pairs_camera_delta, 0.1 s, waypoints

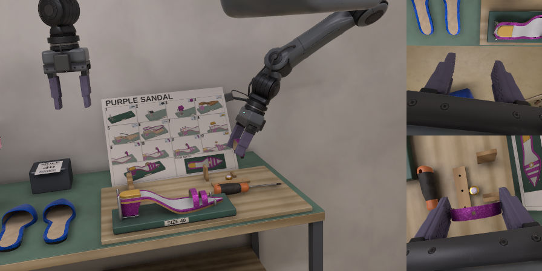R 100 37 1365, -43 89 13, -22 -24 95, 73. L -304 -76 1037, 7 96 26, 100 -8 2, 56. Base. Camera 504, -7 -96 -25

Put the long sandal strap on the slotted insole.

R: position x=-39 y=-8 z=-65 rotation rx=-0.5 ry=+0.0 rz=+0.3 grip=-3 | L: position x=+0 y=+0 z=+0 rotation rx=+0.0 ry=+0.1 rz=+0.0 | base forward=+0 left=+0 turn_left=+0.0
